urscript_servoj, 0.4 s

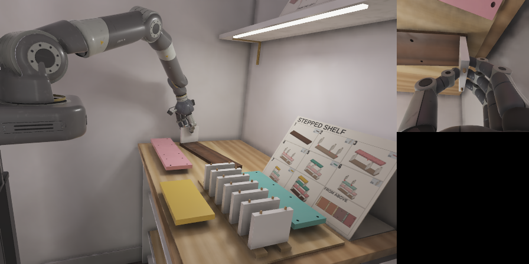R joints -26 63 19 66 -50 44 -46, 718 435 108, 34 9 -93, -8 99 7, 8, tips 0 -17 175, 30 14 178, 0 14 178, -30 14 178. Torso joints 860. Base. Camera 122 -715 419, 48 84 -25, 88 -48 6
servoj([-0.4515, 1.1035, 0.3263, 1.1460, -0.8710, 0.7623, -0.7989])
rq_move(242)
set_thumb([0.000, -0.017, 0.175])
set_index([0.030, 0.014, 0.178])
set_middle([0.000, 0.014, 0.178])
set_ring([-0.030, 0.014, 0.178])
set_torso([0.860])
set_base([0.000, 0.000, 0.0000])

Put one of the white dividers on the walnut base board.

servoj([-0.4533, 1.1146, 0.3236, 1.1404, -0.8715, 0.7535, -0.7938])
rq_move(255)
set_thumb([0.000, -0.003, 0.170])
set_index([0.030, 0.006, 0.175])
set_middle([0.000, 0.006, 0.175])
set_ring([-0.030, 0.005, 0.175])
